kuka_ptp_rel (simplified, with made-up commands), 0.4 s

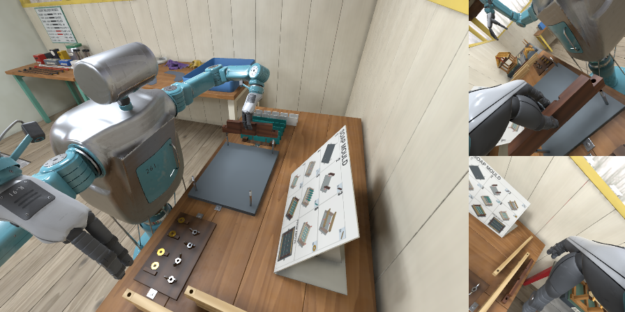R joints 113 72 -41 110 90 -115 34, 415 -387 367, 0 0 -100, 100 0 0, 96, tips 15 -12 123, 21 106 124, 4 106 125. L joints 100 84 -76 109 127 -84 -63, 397 343 156, 0 0 -100, 0 100 0, 14, tips 15 -33 127, 22 -62 127, 1 -61 126. Torso joints 213. Base. Camera 688 -450 660, -33 70 -63, 92 38 -7

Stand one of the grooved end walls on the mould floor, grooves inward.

R: PTP_REL {A1 0.04, A2 -0.01, A3 0.02, A4 0.04, A5 0.03, A6 -0.04, A7 0.05}
L: PTP_REL {A1 -1.47, A2 -2.01, A3 -0.88, A4 -0.41, A5 -2.20, A6 -1.37, A7 -1.42}
L: GRIP(0.4)
